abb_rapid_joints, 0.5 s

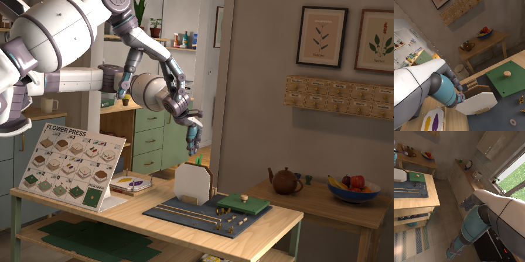R joints 96 105 -40 124 -79 88 -157, 393 -515 531, 1 -1 -100, 100 0 1, 119, tips 21 -14 152, 30 130 154, 6 130 155. L joints 106 32 -95 102 52 -105 115, 751 114 230, 8 6 -99, -66 -74 -10, 0, tips 22 -43 153, 25 -71 155, 8 -54 92. Torso joints 532. Base. Camera 69 -1783 687, 34 92 -18, 94 -33 8
T_ROB_R: MoveAbsJ [95.7,105.1,-39.7,124.2,-78.9,87.9,-156.5], vmax, fine, tool0;
T_ROB_R: g_MoveTo 119.0;
T_ROB_R: Set_thumb [21.3,-13.6,151.9];
T_ROB_R: Set_index [29.9,129.6,153.6];
T_ROB_R: Set_middle [5.8,130.3,154.5];
T_ROB_L: MoveAbsJ [106.4,31.8,-94.9,102.3,51.8,-104.8,115.4], vmax, fine, tool0;
T_ROB_L: g_MoveTo 0.0;
T_ROB_L: Set_thumb [22.0,-43.4,153.0];
T_ROB_L: Set_index [24.5,-71.4,154.6];
T_ROB_L: Set_middle [8.1,-54.4,92.4];
Set_torso [531.9];
Set_base [0.0,0.0,0.0];

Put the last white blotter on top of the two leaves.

T_ROB_R: MoveAbsJ [95.8,105.2,-39.8,124.1,-78.8,87.7,-156.6], vmax, fine, tool0;
T_ROB_R: Set_thumb [21.2,-13.5,151.9];
T_ROB_R: Set_index [30.0,129.5,153.6];
T_ROB_R: Set_middle [5.7,130.2,154.5];
T_ROB_L: MoveAbsJ [106.0,28.6,-99.6,98.8,52.9,-104.5,122.3], vmax, fine, tool0;
T_ROB_L: Set_thumb [21.0,-43.4,153.0];
T_ROB_L: Set_index [23.5,-72.4,154.6];
T_ROB_L: Set_middle [8.2,-54.4,93.4];
Set_base [-0.1,0.1,0.0];
